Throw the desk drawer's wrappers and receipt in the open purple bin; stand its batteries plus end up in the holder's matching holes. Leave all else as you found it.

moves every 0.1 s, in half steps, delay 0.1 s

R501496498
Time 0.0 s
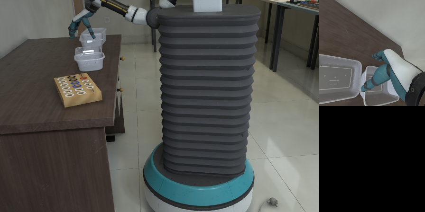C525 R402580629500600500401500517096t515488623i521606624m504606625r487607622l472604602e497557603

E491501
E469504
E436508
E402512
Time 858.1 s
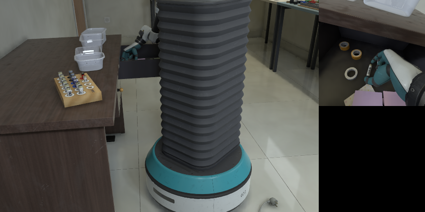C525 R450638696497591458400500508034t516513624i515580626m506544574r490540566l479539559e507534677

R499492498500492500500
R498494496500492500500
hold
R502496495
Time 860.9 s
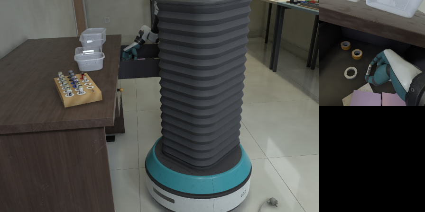C525 R450638696499591458400500503024t516519624i515572625m506544567r491540559l479539554e504536674

Rm500500497r500501497l500501498
hold
Rm500500497l500501499
R503496497m500501498r499501499l500501499
R502490499
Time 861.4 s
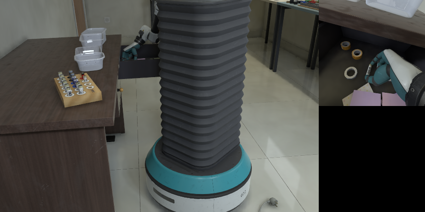C525 R450638696499591458400500503025t516519624i515572625m506545563r490541557l479540552e504536674

R506478504
R521458513500496500500t500511498i501490498r500502499l500501499
R540440515498488501500t500507499i501494499l500501500
R550430508504458509500t500506499i501495499m500500502r500501501l500500501
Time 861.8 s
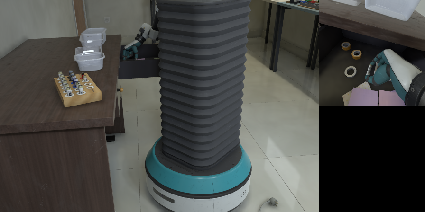C525 R455630699501591457400500498025t515519624i515573625m506545563r490543556l478541551e508528682

R550428493512426517500m500499503r500499502
R536432482516404526500t501507499i501493499l501499502
R522436477516398530500t501508499i501491499m500500501l501500501
R508438474512398532500t501510499i501490499m500500499r500501499l500501500
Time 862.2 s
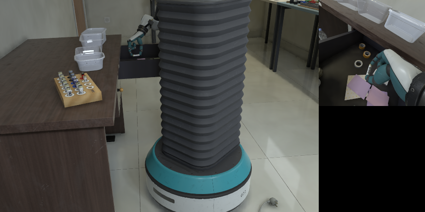C525 R462619697507595471422487439025t515519624i515573626m506544566r490542558l479541553e507517688

R501440473508400533500t501511498i501489498m500501498l500501499
R496440476502398534500t500512498i501488497r500501498
R493438475497398537500t501512498m500500498l500500499
R486438473492398536500m500500499
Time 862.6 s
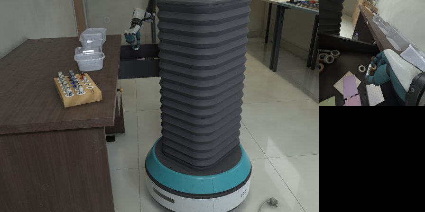C525 R461609694503597476473478406024t515519624i515572625m506545564r490543556l478542552e498510691

R481438473490400535500i502488498
R475440474486400537500
R473442475481402537500
R469448475479404536500
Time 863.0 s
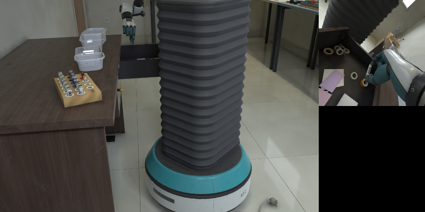C525 R456599689498595468542472414024t516519624i515572625m506545563r490543556l478542551e485503691

R463452475478404538500
R457462478479404540500
R453472477477406541500
R448484477478408543500
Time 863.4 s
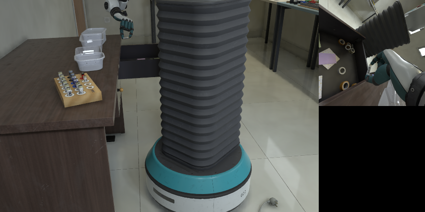C525 R448592685499588453591481463024t516519624i515572626m506545563r490543556l478542551e471497687

R447494480479414540500
R463508486484438529500
R479520492490464518500t500511498i501489498
R496524495t500507499i500493499
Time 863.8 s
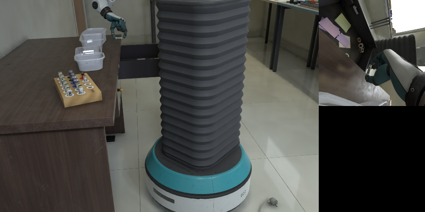C525 R440594683505582443600499507025t516519624i515572626m506545563r490543556l478542551e466500683

R502520495499496503500t500506499i500495499m500500501r500500501l501500501
R504518494i501494499m500499502r500499502
R502516495m500499503l501499502
R502512495r500499502
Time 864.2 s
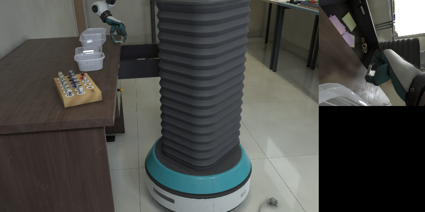C525 R440599682505582443600500509025t516519624i515573626m506544565r490542558l479541552e467507681

R503506497
R505500496
hold
hold
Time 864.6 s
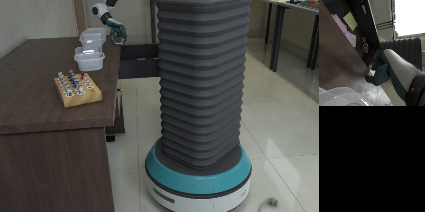C525 R440600682505582443600500509025t515519624i515573626m506544566r490542559l479541553e468510681

hold
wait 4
R500494496
R498494496
R498496496
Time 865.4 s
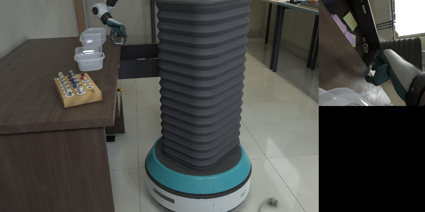C525 R440600682505582443600500509025t515519624i515573626m506544566r490542559l479541553e468510680

R500498496
R502498495
Rt501506499m500500501
Rt502507499i501492499
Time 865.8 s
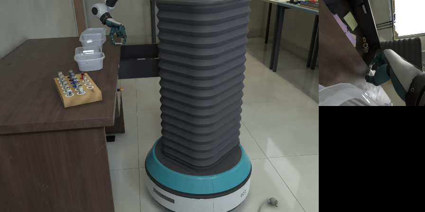C525 R439600682505582443600500509025t515519624i515573626m506544566r490542559l479541553e467511680

Rt502508499i501490498m500500499r499501499l500500499
Rt501510499i501489498m500501497r499501498l500501498
Rt501505499i501495499m500500499r500500499l500500499
R503496497t500500499i500501500m500500502r501499501l500500501
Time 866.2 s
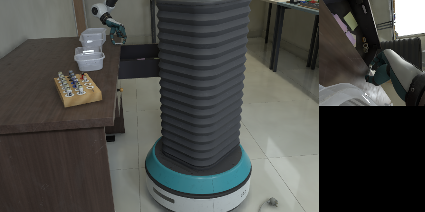C525 R439600682505582443600500509025t515519624i515573625m506545565r490542558l478541552e467511680

R503494497t500498500i500503500
R503492497t500496500i500504500m500500501r500500501
R503488497t500495500i500504500
R503484497t500497500i500504500m500499502r500500502l500500501
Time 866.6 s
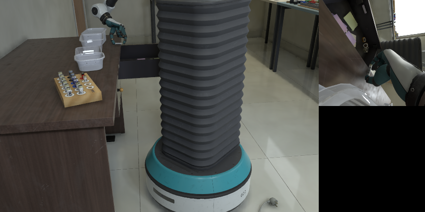C525 R439600682505582443600500509029t515516624i515577625m506544567r490541559l478541553e467510680

R502476495i500502500m500499504r500498503l501498503
R503468497m500500505r500498503
R503464497m500500504r500499503l501499503
R503466497m500500503l500500502
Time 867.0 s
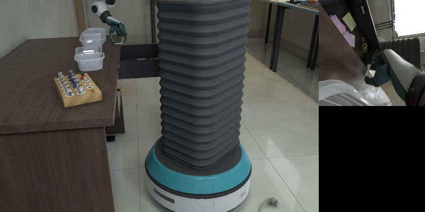C525 R439596682505582443600500509033t515514624i515579625m506543572r490540563l479539557e466503682

R507466490501508497500m500500502r500500502l500500502
R514466483499520492500r500500502l500500502
R518470472493544485500
R516480462487572482500
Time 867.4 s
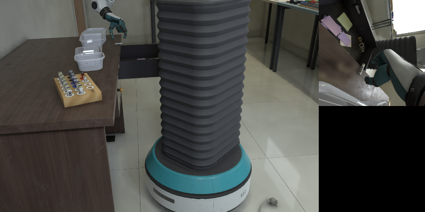C525 R440591681503582442600497500033t515514624i515579625m506543574r491540565l479539559e465495684

R512488459481594478500
R507492462477600478500
R499492468471600476500
R494490472466598474500
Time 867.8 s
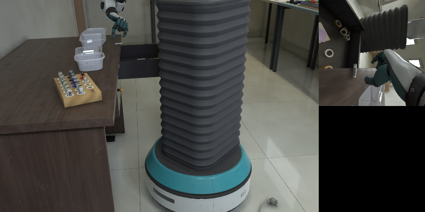C525 R441590674478576438581479445033t515514624i515579625m506543574r491540565l479539559e477500689

R490486478459596472500
R491486484454594470500
R492484493448590468500
R494486496443584466500
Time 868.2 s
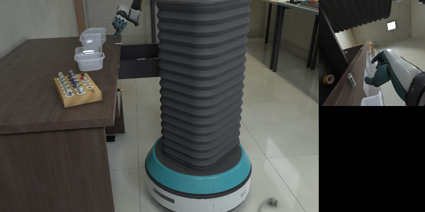C525 R438588671453566441528448419033t515514624i515579625m506543574r491540565l479539559e491505692

R495486502438580464500
R495488504434576466500
R500492509432574465500
R503496512428572467500
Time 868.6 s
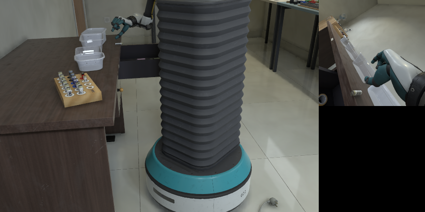C525 R436585672437555445474419448033t515514624i515579625m506543574r491540565l479539559e504510691

R507502516424568466500
R510506517421566470500
R512510517419562471500
R515512515419560475500
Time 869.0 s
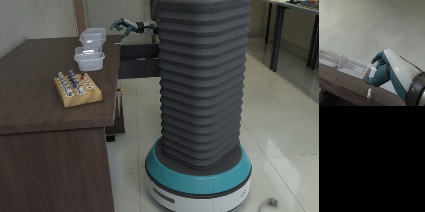C525 R438586677423541452444419520033t515514624i515579625m506543574r491540565l479539559e513513690

R520516515418560478500
R525520513417560480500
R530522508418558484500
R536524506421558490500
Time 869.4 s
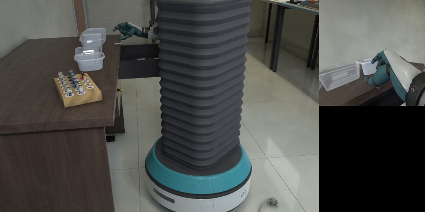C525 R442590680410528465456455578033t515514624i515579625m506543574r491540565l479539559e517514689

R536522501431554494500
R532518499443546495500
R527512497459536497500
R521508497471526498500
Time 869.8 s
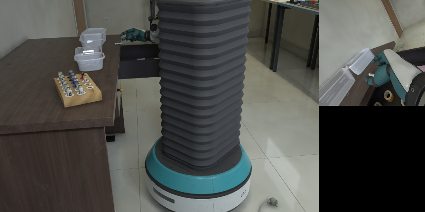C525 R447593681404521484481490598033t515514624i515579625m506543574r491540565l479539559e518516688

R514504498482516499500
R505500498493508499500
hold
hold
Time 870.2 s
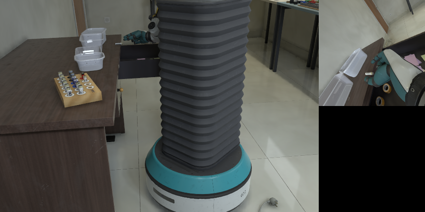C525 R450595681403521492492501600033t515514624i515579625m506543574r491540565l479539559e517516688

hold
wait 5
R499498498
R497500499
hold
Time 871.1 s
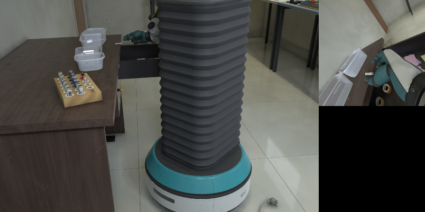C525 R449595682403521492492501600033t515514624i515579625m506543574r491540565l479539559e517516688

hold
R501496497
hold
R495500498t500512500i500488500
R483510497498500501500
R476518495t500511500i501487500
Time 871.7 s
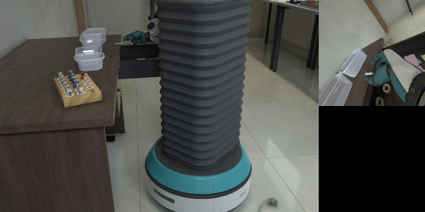C525 R447596681402520491491502600017t515524624i515569626m506543574r491540565l479539559e516517688

R480518496t500507500i500494500
R488518497t500502500i500496500
R494518496t500502500
R496516495i501496499
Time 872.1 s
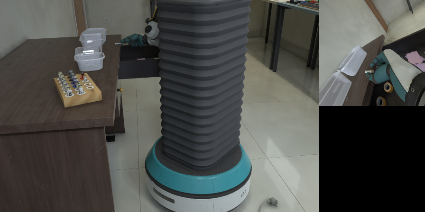C525 R445600681402520491491502600011t515528624i515564626m506543574r491540565l479539559e516521685

R498514496t500506499i501492498m500500498r499501498l500500498
R499508498t500501500i500498500m500500501r500500501l500500501
Ri499503501m500500501r500500501l500500501
Ri499505501
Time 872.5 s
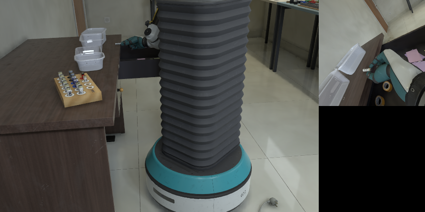C525 R445603681402520491492502600007t515530624i516561625m506543574r490540566l479539560e516523684

hold
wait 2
Rt500505500i501495500
hold
Ri501495500
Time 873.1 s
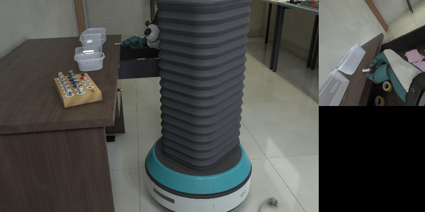C525 R445603681403521491492502600004t515533624i516560626m506543574r490540566l479539560e516523684

Rt500504500i500495500
Ri500495500
Rt499500500i500498500
Rt500504499i501495498m500500499r500500499l500500499
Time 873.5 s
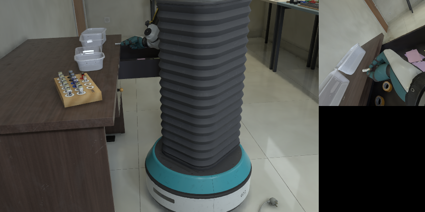C525 R445603681403520491492502600001t515535625i516557626m506543574r490540566l479539560e516523684

Rt501509497i502491496m500500497r500500497l501500497
Rt502512496i502489496
Rt501511496i501490496m500500497r500500497l501501497
Rt501511496i501489496m500500497r500500497l501500497
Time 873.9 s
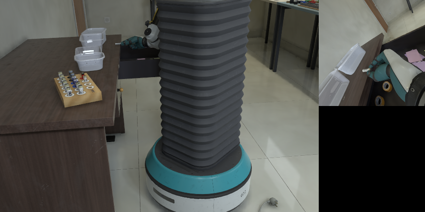C525 R445603681403521491491502600000t515536624i517556625m506544572r490540563l479539557e516523684

Rm500500497r500500497l500500498
Rm500500497r500500497l500500498
hold
Rm500500497r500501497l500501498
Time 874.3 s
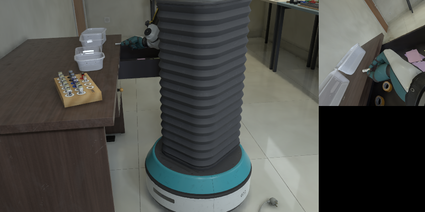C525 R445603681403521491492502600000t515536624i516556625m506544567r491540559l479540554e516523684

R501494497
R501478497m500500497l500501498
R499460492501496502500m500500497r499501499
R492448468504478509500
R486448439506458517500
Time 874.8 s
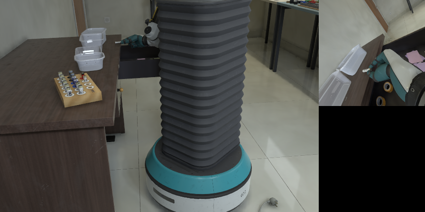C525 R444597679403519487487501599000t515536624i516556625m507544563r490541557l479541551e515519687

R482450412509442525500m500501499r500502499l500501499
R485452397512434527500
R487456388515432528500
R488458380517432528500
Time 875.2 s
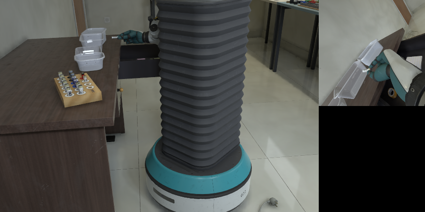C525 R441587659414506449449488585000t515536624i516556625m507545563r490543556l478542551e522520685

R488462376519436527500
R491464373519438529500
R492468370520440530500
R493468367520442530500
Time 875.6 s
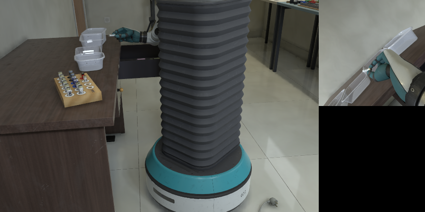C525 R440581637438501422425470559000t515536624i516556625m507545563r490543556l478542551e523525682

R495470366521444532500
R498470363522446534500
R499472362524448538500
R499472362524450539500
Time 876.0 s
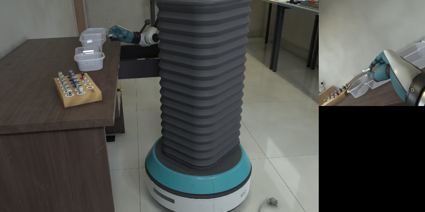C525 R441575608473504404420444520000t515536624i516556625m507545563r490543556l478542551e518532677

R502472363528452542500
R504472362529454546500
R505472364530456552500
R505472364532458556500
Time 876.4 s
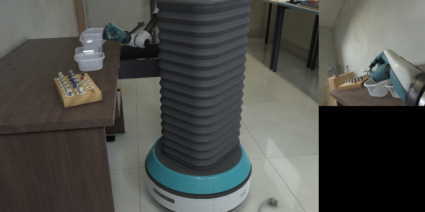C525 R443571581500518402440421485000t515536624i516556625m507545563r490543556l478542551e509541669

R505474370532462560500
R505474370531464565500
R505476375531466569500
R502478378530468572500
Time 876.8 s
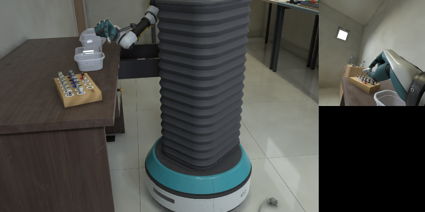C525 R445568560511538408477411461000t515536624i516556625m507545563r490543556l478542551e498548658

R500482379530468572500
R498486378529468568500
R495492377532468562500
R491500373536470556500
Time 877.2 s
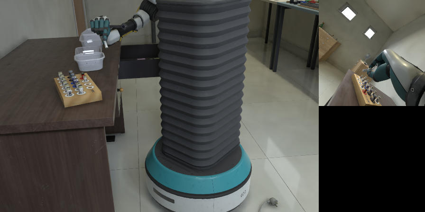C525 R445566535505561421532424443000t515536624i516556625m507545563r490543556l478542551e485554640

R486504371543472547500
R484508371548474538500
R484510376557478529500
R483512378563484524500
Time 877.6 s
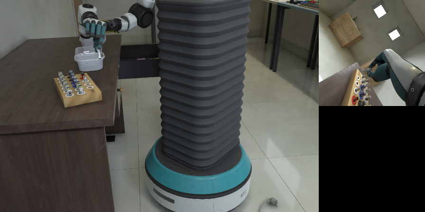C525 R442569514499580440558452434000t515536624i516556625m507545563r490543556l478542551e474554610

R485512393566494521500
R488516411562500520500
R493530440548502518500
R496542467530502513500
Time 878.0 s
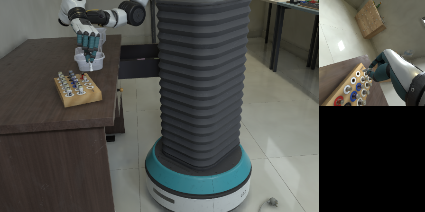C525 R438574494487597480565493425000t515536624i516556625m507545563r490543556l478542551e469544582

R499546487
R500534496503502503500
R502518499
hold
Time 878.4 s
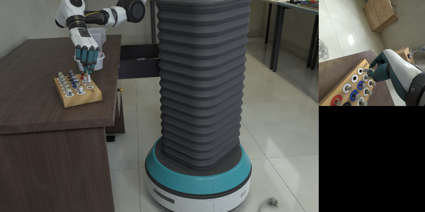C525 R438582493485598487564500424000t515536624i516556625m507545563r490543556l478542551e470544579

hold
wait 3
R503498501
R503498503
hold
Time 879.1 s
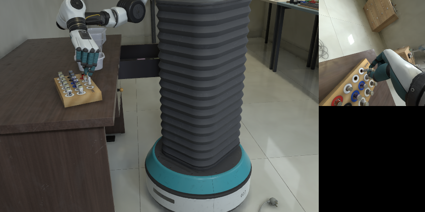C525 R438582493485598487564500424000t515536624i516556625m507545563r490543556l478542551e470544580

hold
R503496501
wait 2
R501504497t503511497
R500510496
R502510495
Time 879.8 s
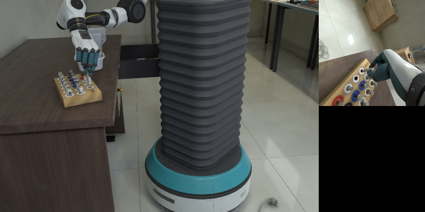C525 R438583493485598487564500424000t516535624i516556625m507545563r490543556l478542551e470544579

R503504497
hold
R503498501
Rt501511496
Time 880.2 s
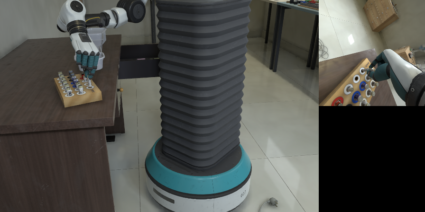C525 R438584493485598487564500424000t516536624i516556625m507545563r490543556l478542551e470544579

hold
hold
hold
R501498502
R501500502
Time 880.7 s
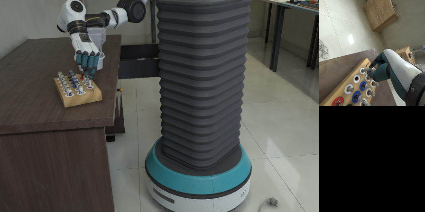C525 R437584493485598487564500424000t516536624i516556625m507545563r490543556l478542551e470544579

R501504502
R502506499
R502506499t500511497
hold
